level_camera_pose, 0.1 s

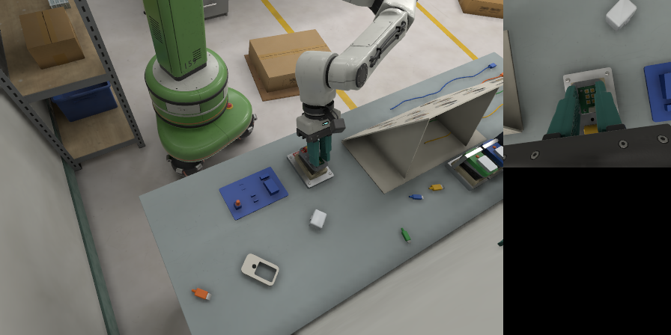R 214 626 416, 21 90 -39, -88 0 -47, 23. Camera 1499, 6 85 52, 100 -7 0
R553656354521590461412500453023

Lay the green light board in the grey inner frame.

R553657354521590461412500453038
